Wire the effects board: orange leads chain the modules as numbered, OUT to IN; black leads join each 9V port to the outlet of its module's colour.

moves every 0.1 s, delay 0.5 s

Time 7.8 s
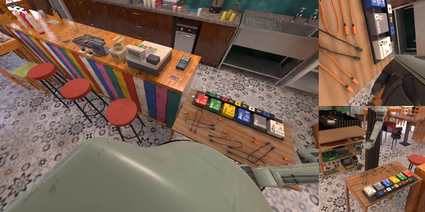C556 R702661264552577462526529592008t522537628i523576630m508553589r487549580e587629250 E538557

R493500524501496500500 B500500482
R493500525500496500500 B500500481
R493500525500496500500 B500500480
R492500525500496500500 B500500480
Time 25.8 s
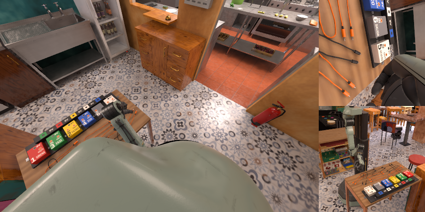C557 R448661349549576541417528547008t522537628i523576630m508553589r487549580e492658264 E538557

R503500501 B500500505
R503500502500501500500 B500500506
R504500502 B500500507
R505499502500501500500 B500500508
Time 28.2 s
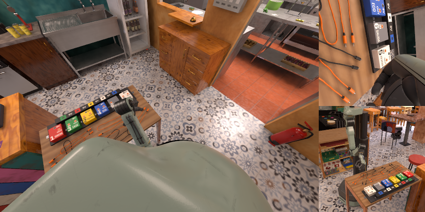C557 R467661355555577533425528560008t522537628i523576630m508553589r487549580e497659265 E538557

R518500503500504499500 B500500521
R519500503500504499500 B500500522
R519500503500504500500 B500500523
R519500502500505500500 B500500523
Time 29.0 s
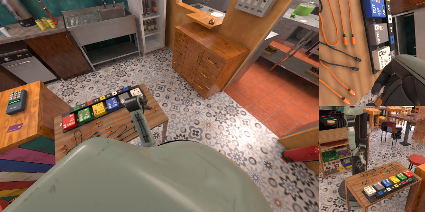C557 R483661358559577526433529568008t522537628i523576630m508553589r487549580e501659265 E538557

R521500501501505500500 B500500524
R521500500500505500500 B500500525
R521500500500505500500 B500500525
R521500500500505500500 B500500524
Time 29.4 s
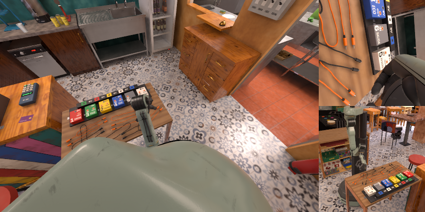C557 R492661359560577521437528573008t522537628i523576630m508553589r487549580e503660265 E538557

R522500499500505499500 B500500524
R523500498500505499500 B500500525
R522500498500505500500 B500500525
R521500498500505500500 B500500525
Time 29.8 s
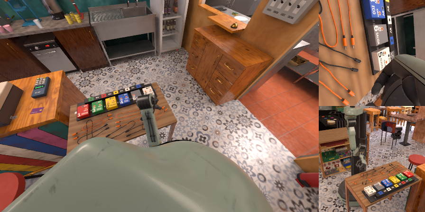C557 R501661359562577517443528577008t522537628i523576630m508553589r487549580e505660265 E538557

R522500498500505500500 B500500525
R523499497500505499500 B500500525
R522499497500505499500 B500500525
R521500496500505500500 B500500525
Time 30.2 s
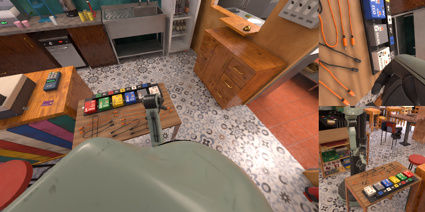C557 R511661358563577513449528582008t522537628i523576630m508553589r487549580e507660264 E538557

R522500496500505500500 B500500525
R522500496500505500500 B500500524
R522500495500505500500 B500500524
R522500494500505499500 B500500524
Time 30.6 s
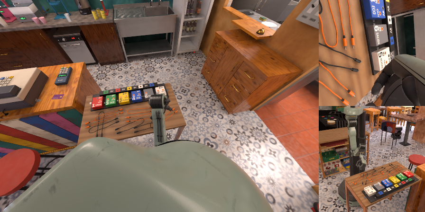C557 R521661357564577508456528585008t522537628i523576630m508553589r487549580e509660263 E538557

R521500494500504499500 B500500524
R520500494500504500500 B500500524
R520500494500505500500 B500500523
R520500493499505499500 B500500523
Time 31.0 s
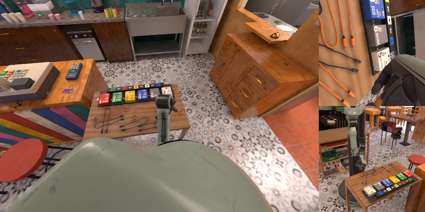C557 R531661355564577503462528588008t522537628i523576630m508553589r487549580e511661263 E538557

R520500493499505499500 B500500523
R520499493500505500500 B500500522
R519499493500505500500 B500500522
R518500492500504500500 B500500522
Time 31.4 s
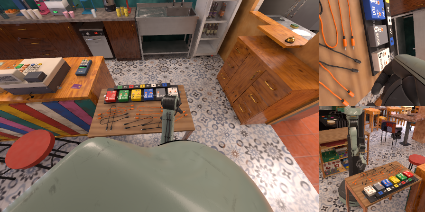C557 R541661352564577499468528591008t522537628i523576630m508553589r487549580e513661262 E538557

R518500492500504500500 B500500521
R518500492500504499500 B500500520
R517500492500504499500 B500500520
R516500492500504500500 B500500520
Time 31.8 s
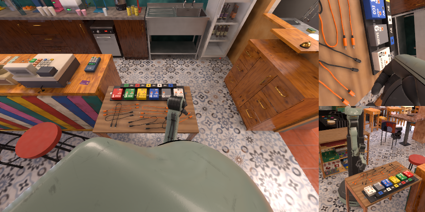C557 R550661349564577493476528593008t522537628i523576630m508553589r487549580e514661261 E538557

R516500492500504500500 B500500519
R516500492500504500500 B500500518
R515500492500504500500 B500500518
R515499492500504499500 B500500517
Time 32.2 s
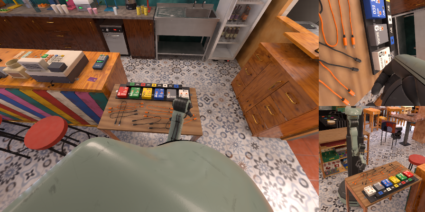C557 R557661345563577489481529594008t522537628i523576630m508553589r487549580e516661261 E538557

R514499492500504499500 B500500517
R513500492500504500500 B500500516
R512500492500503500500 B500500515
R512500492500503500500 B500500514
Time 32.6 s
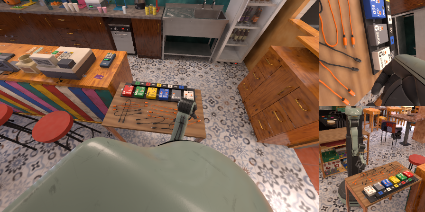C557 R565661342562577486487528595008t522537628i523576630m508553589r487549580e517661260 E538557

R512500492500503500500 B500500514
R511500492499503500500 B500500514
R510500493499503500500 B500500513
R510500494500503499500 B500500512
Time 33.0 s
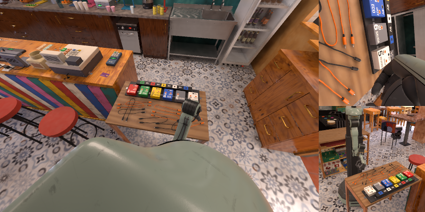C557 R571661338561577482493528596008t522537628i523576630m508553589r487549580e518661259 E538557

R509500493500503499500 B500500511
R508500493500502500500 B500500510
R508500494500502500500 B500500509
R508500494500502500500 B500500508
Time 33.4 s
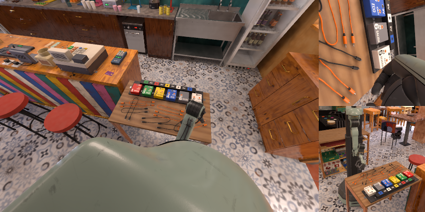C557 R576661334560577479497529596008t522537628i523576630m508553589r487549580e519661259 E538557

R507500495500502500500 B500500508
R506500496500502500500 B500500507
R505500496 B500500506
R505500496500501500500 B500500505
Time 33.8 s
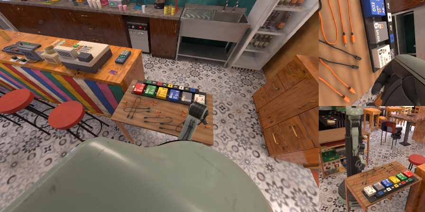C557 R580661331560577477501528596008t522537628i523576630m508553589r487549580e519661258 E538557

R504500496500501500500 B500500505
R504500497500501500500 B500500504
R503500497500501500500 B500500503
R502500498500501500500
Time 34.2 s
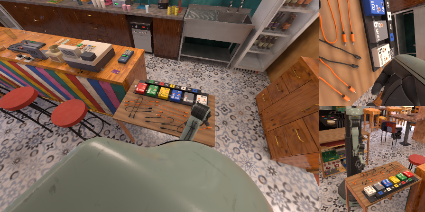C557 R583661329559577475504528596008t522537628i523576630m508553589r487549580e520661258 E538557

R502500498 B500500501
R502499498
R502499499500501500500
R501500499
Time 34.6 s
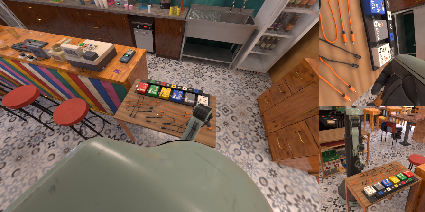C557 R585661328559577474505528596008t522537628i523576630m508553589r487549580e520661258 E538557

hold
R500500500
hold
hold
